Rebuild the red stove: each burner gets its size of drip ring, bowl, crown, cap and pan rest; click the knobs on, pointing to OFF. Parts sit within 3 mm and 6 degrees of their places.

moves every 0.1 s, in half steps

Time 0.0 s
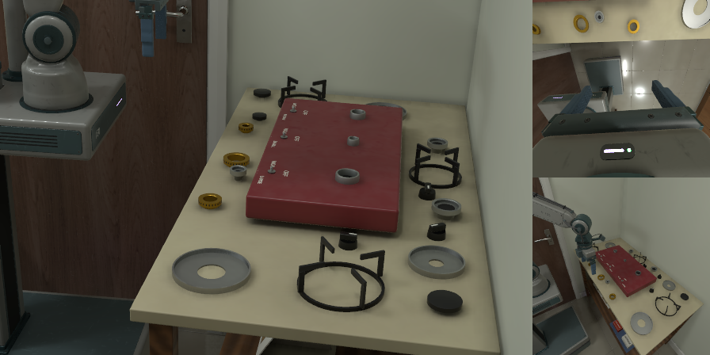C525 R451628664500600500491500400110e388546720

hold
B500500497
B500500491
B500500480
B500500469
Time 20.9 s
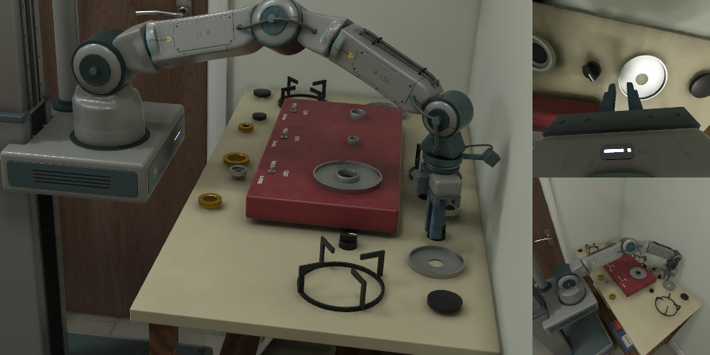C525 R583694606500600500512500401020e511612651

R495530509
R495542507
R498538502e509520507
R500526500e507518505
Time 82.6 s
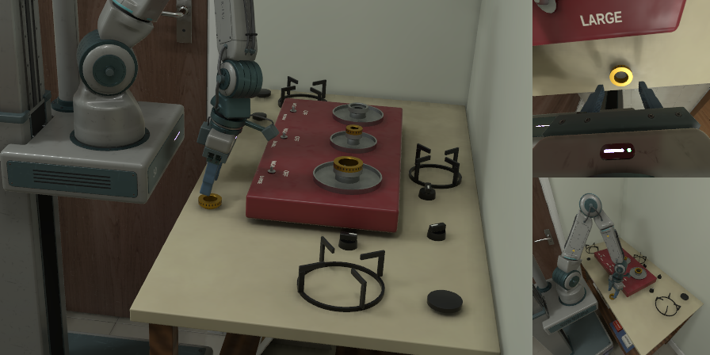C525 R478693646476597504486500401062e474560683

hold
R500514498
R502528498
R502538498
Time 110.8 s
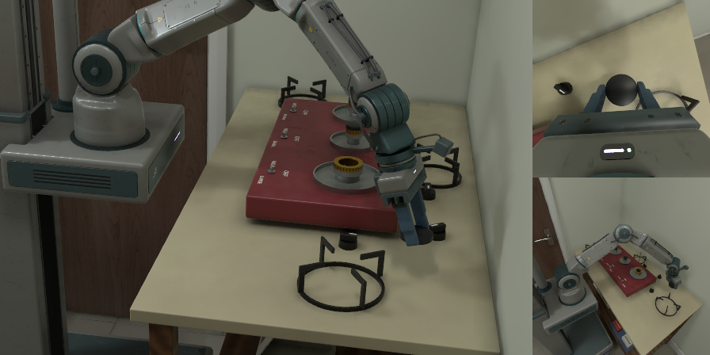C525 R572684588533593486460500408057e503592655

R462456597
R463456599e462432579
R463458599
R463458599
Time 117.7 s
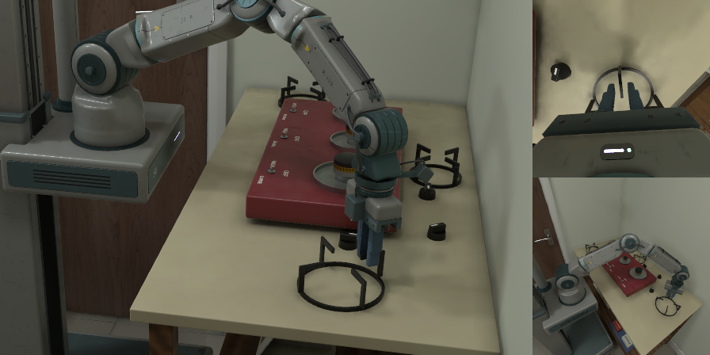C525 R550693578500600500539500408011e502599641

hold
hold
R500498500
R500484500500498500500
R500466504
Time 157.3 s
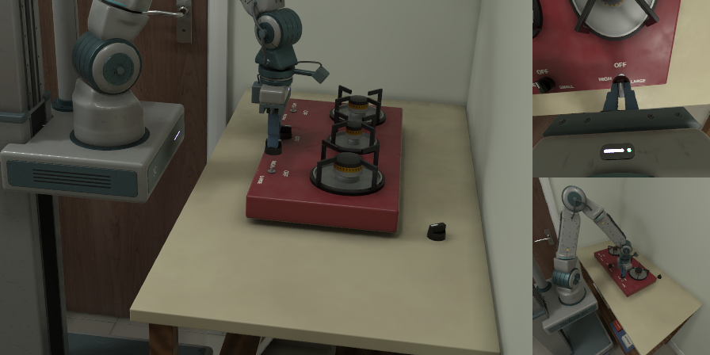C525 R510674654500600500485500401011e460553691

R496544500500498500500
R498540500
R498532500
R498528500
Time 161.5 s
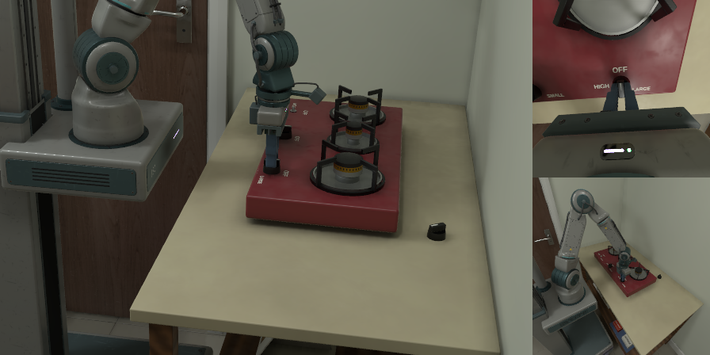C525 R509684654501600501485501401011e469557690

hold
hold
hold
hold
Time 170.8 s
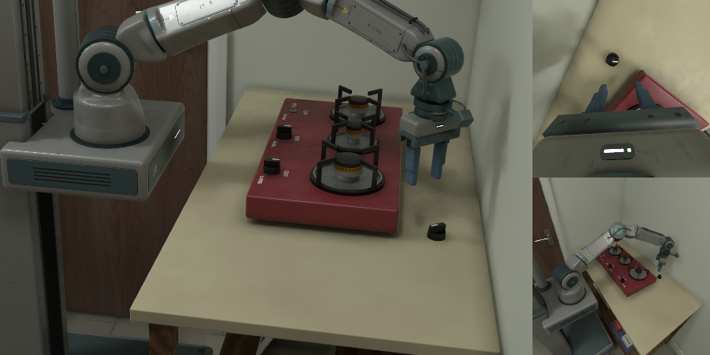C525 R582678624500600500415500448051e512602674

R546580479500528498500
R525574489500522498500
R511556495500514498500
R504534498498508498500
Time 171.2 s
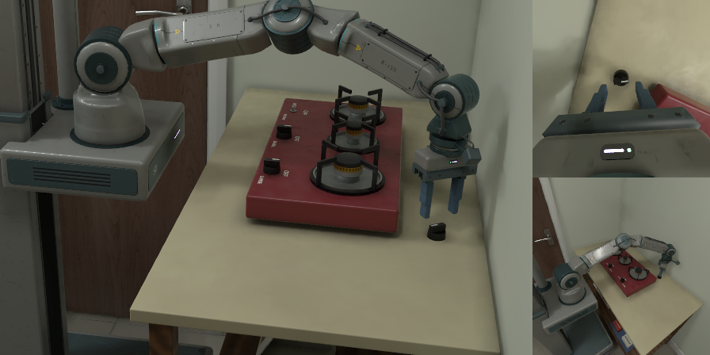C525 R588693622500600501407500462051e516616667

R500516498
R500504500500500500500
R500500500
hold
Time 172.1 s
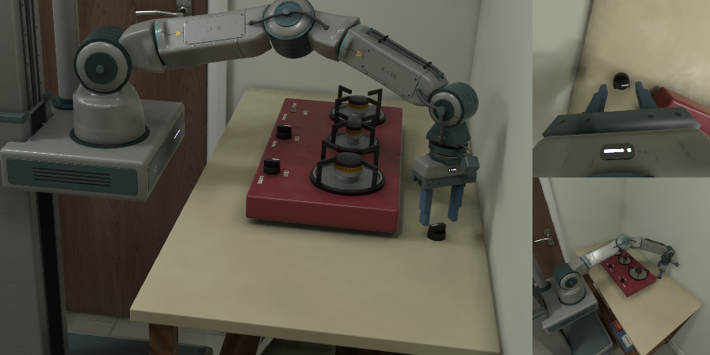C525 R588697622500600500407500463051e516617667

R500538500
R500536500
R500524500
hold
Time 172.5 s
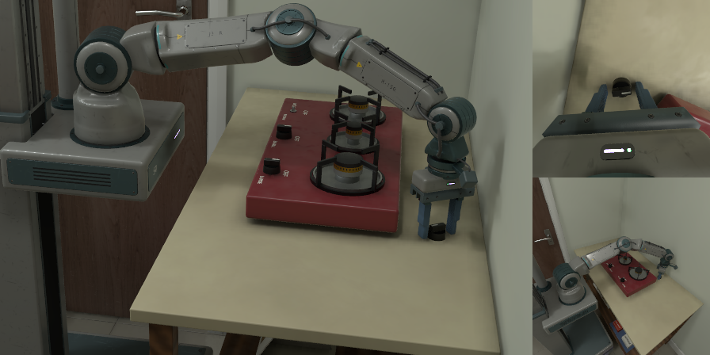C525 R588703622500600500407500463051e517621667

R500502500
R500500500500500500460
R500500500500500500460
R500500500500500500461
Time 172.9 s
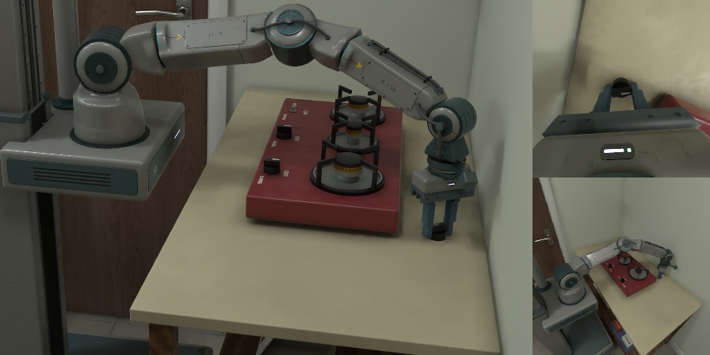C525 R588703622500600500407500463034e517621667

hold
R500498500
R500488500500496500500
R498472500500492500500
R496454504500484500500
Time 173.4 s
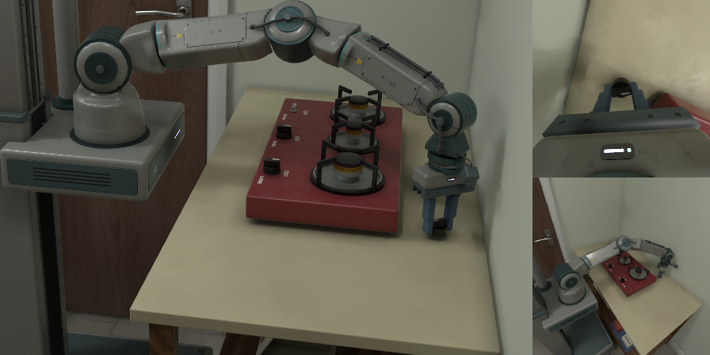C525 R588701622500600500408500461034e517620667

R493442511500474500500e492462519
R488432521500466500500
R483428530500462500500
R478432541500462500500
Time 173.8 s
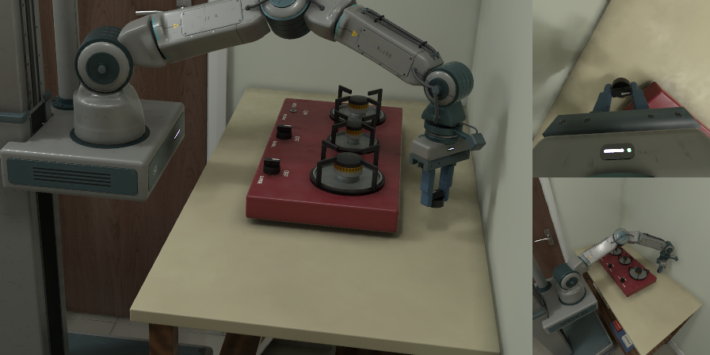C525 R585686626501600500421501439034e514609672

R473440549500462502500
R470448558500460502500
R467452562500460502500
R465460564500460500500
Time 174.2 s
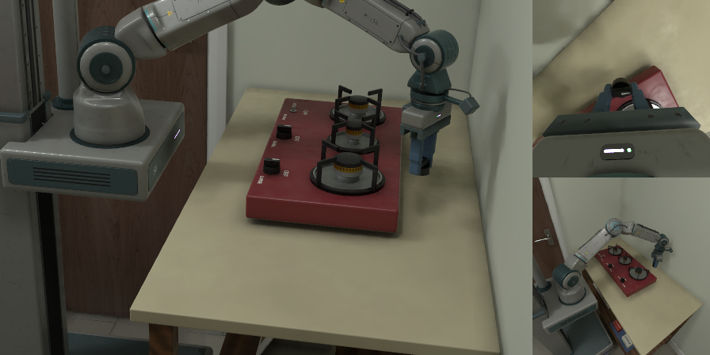C525 R579675638500600500441500419034e508595682

R463466566500462500500e462444555
R461470569500462502500
R462474571500460502500
R462478571500460502500
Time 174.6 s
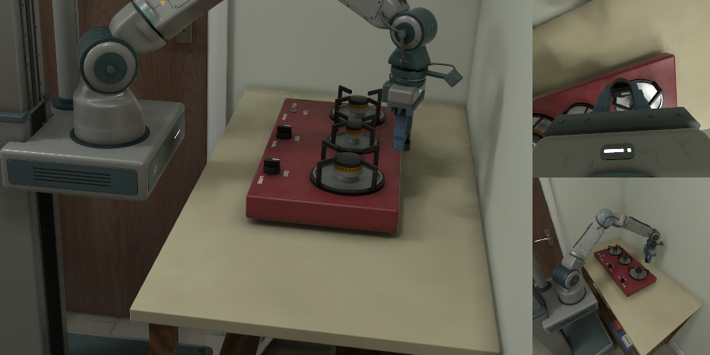C525 R571669652500600500466500406034e500584692

R462480573500460500500
R462482575500462500500
R462486573500462500500
R462488573500462502500e455466533
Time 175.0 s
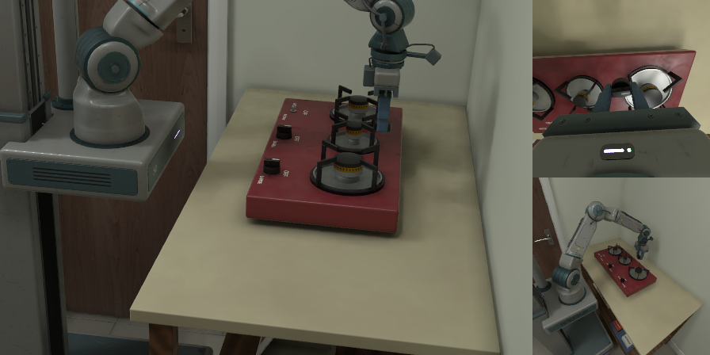C525 R563666667500600500493500400034e490574699

R462490573500460502500
R460492575500460500500
R460494573500460500500
R460496573500462500500
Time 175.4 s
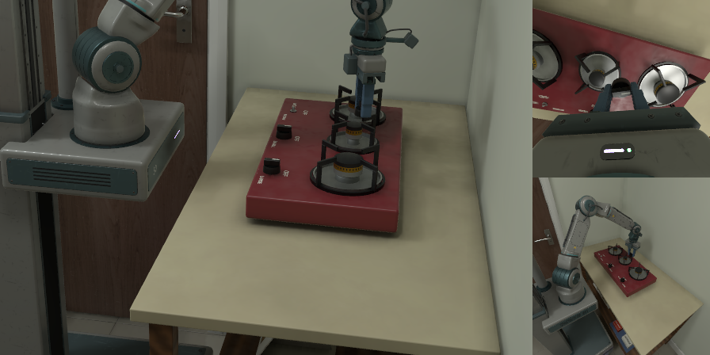C525 R554664682500600500522500402034e480567704

R462498573500462500500
R462498575500460502500
R462498573500460502500e462482516
R460502575500462502500e462484516
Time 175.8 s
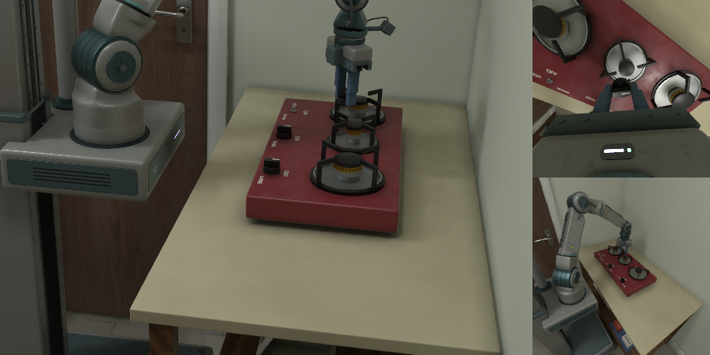C525 R546664697500600500548500412034e472562707

R460504573500462500500e463484514
R462502573500460500500
R460504573500460500500
R462506575502462500500
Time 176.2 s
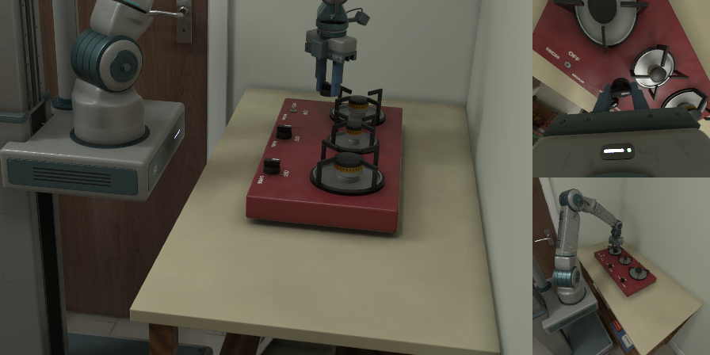C525 R538665712500600500571500429034e465559709

R460508573502462500500
R462510573500460500500
R460512573500460500500
R462514575500460500500
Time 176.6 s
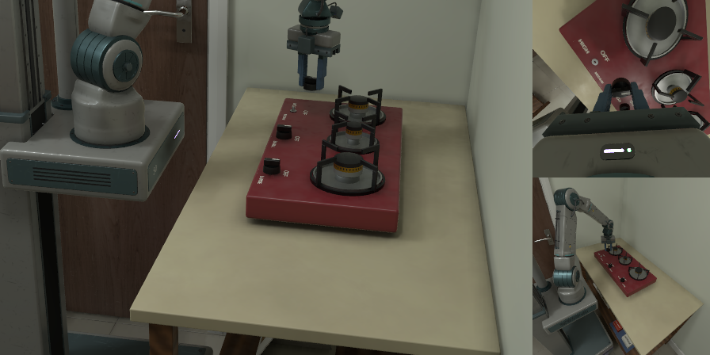C525 R529667727500600500587500452034e460558711

R462514571500462502500
R465518564500464502500e489504523
R470522556500470500500
R480526536500478500500
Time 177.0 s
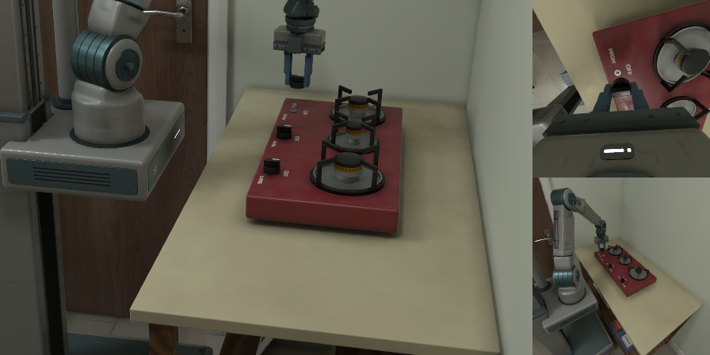C525 R522672740500600500597500474034e458559715

R490526517502488500500
R498518504502496500500
hold
hold
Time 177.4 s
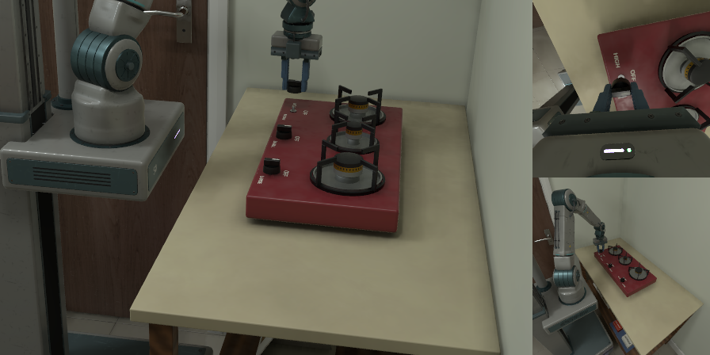C525 R522675741500600500597500477034e459560717

hold
hold
R500514500
R500528498500498500500
R500540498
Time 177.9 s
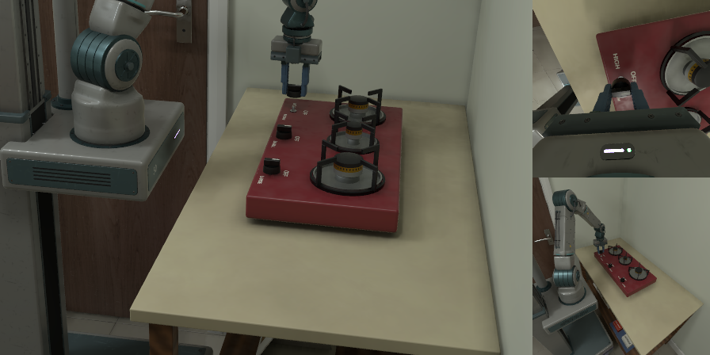C525 R522678741500600500598500478034e460561718

R498542498500498500500
R498540498
R500532498
R500526500
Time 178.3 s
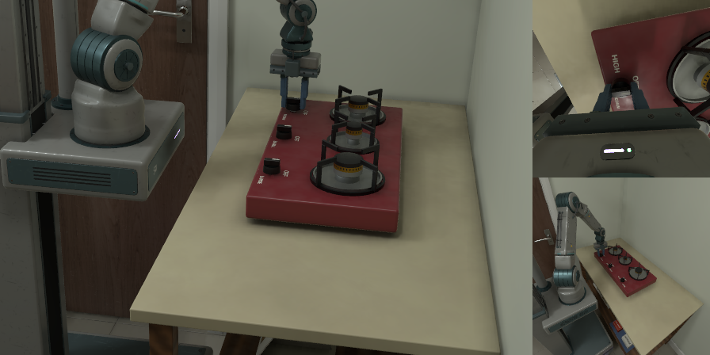C525 R522686741500600500598500478034e464564720

R498526500
R498526500
R498532500
R498534500
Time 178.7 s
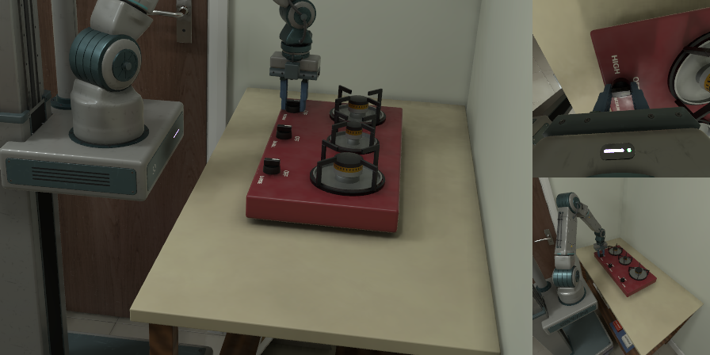C525 R522687741500600501598500478034e465564720

hold
hold
R498516500
R498502500
R498498500
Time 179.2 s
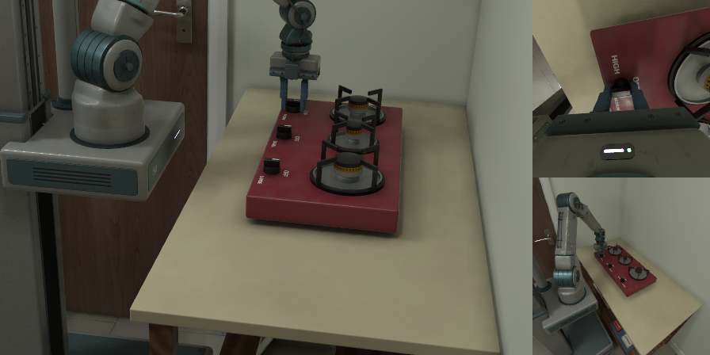C525 R522687741500600500598500478034e464564720

hold
hold
R500498500500500500512
hold
R500496500
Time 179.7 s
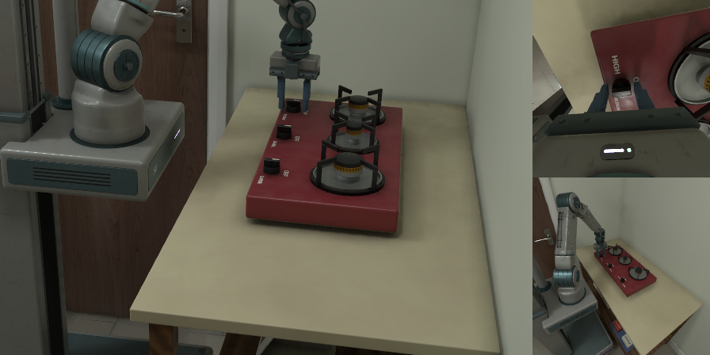C525 R521687741500600500598500478046e464564720

R500484500e490496503
R500470498
R499454488500504500500
R499442472500510500540
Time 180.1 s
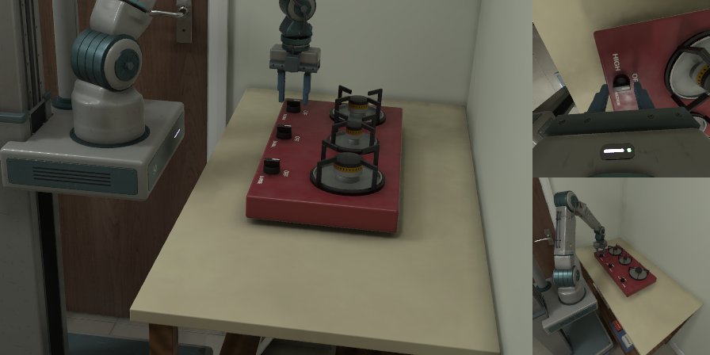C525 R521681740500600500597500477046e461562719

R496434448500514500540
R494434428500520500540
R495438414500522502526
R496442410500522502500
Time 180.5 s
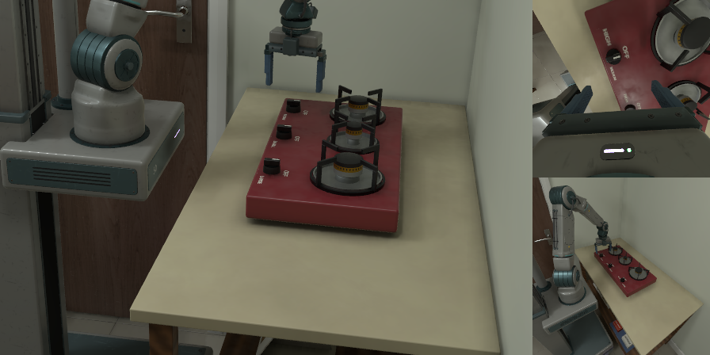C525 R521668727500600501594500465110e454554708

R496446408498522500500
R494448408498524500500
R494450408500524500500
R496452408500522500500
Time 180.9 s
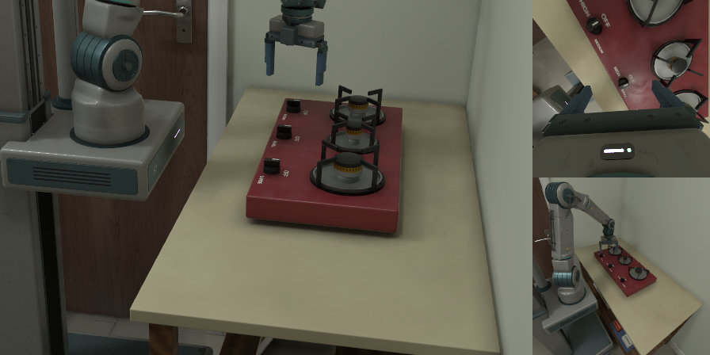C525 R520657708500600500587500450110e448549696

R496460412498520500500
R496470424498518500500
R496486444500512500500
R498498462500508500500
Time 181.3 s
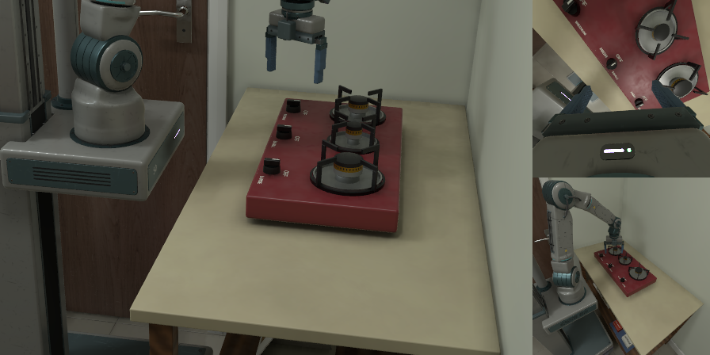C525 R519650692500600500580500440110e443547688

R500504482
R501504494
R500502500
R500502500
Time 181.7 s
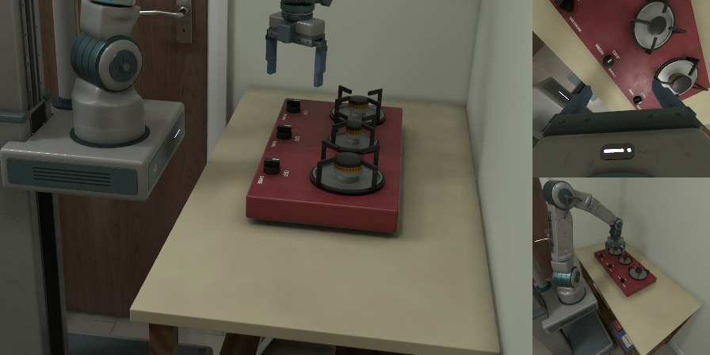C525 R519651690500600500579500439110e444547688

hold
hold
hold
hold
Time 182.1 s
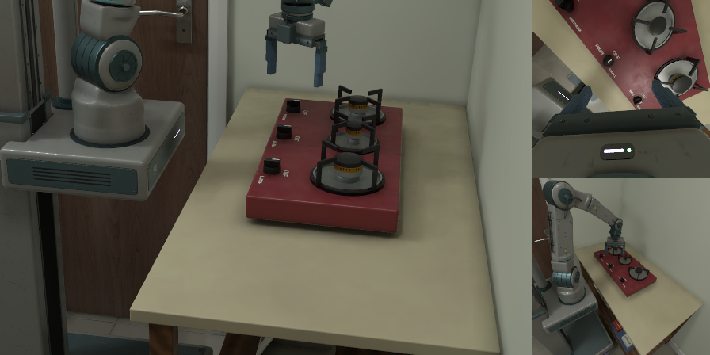C525 R519651690500600500579500439110e444547688

hold
hold
hold
hold
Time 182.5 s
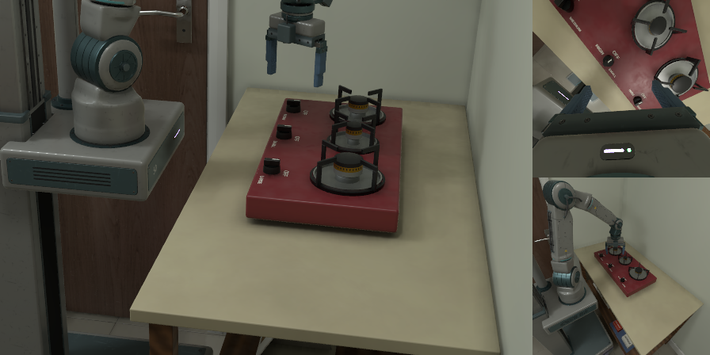C525 R519651690500600500579500439110e444547688

done
